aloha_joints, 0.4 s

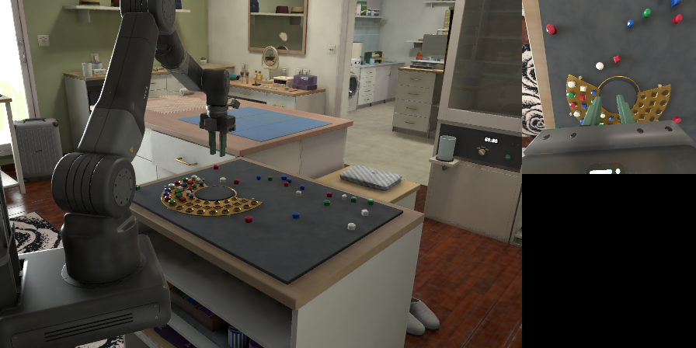R joints -55 47 68 0 65 21, 449 442 135, -1 -1 -100, 56 -83 0, 28. Torso joints 504. Base. Camera 40 -846 533, 38 86 -33, 92 -39 2
[-0.958, 0.824, 1.190, 0.003, 1.136, 0.363, 0.25, 0.504, 0.000, 0.000, 0.000]

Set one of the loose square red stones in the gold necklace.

[-0.894, 1.004, 1.051, -0.001, 1.082, 0.085, 0.25, 0.504, 0.000, 0.000, 0.000]
